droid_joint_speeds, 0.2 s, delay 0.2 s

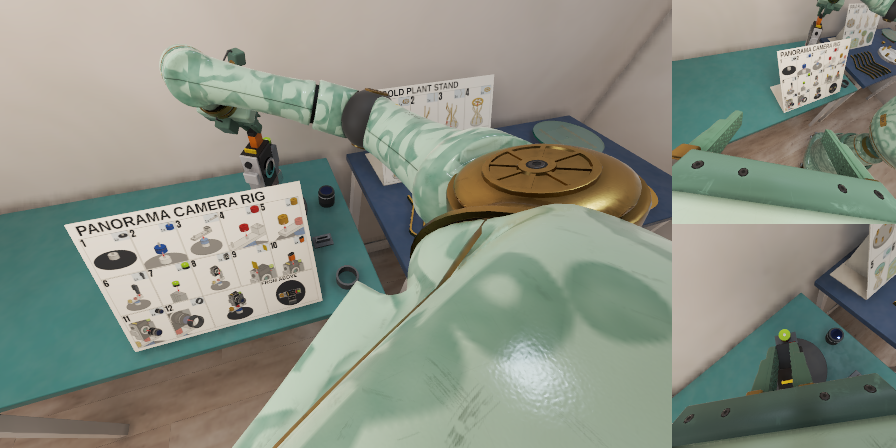R joints 74 42 -60 84 85 -140 -34, 585 -409 292, 24 -59 -77, -93 -38 0, 17. L joints 69 67 -41 93 -91 98 -79, 490 311 410, 23 -72 -65, -96 -29 -2, 110. Torso joints 389. Base. Head -54 50. Camera 94 -62 621, 37 -52 -77, -81 -58 0

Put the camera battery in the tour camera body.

[-0.02, -0.02, -0.01, -0.03, -0.06, 0.06, -0.04, 1.00, 0.00, 0.00, 0.00, 0.00, 0.00, 0.00, 0.00, 0.00, 0.000, 0.000, 0.000, 0.00, 0.00, 0.00]
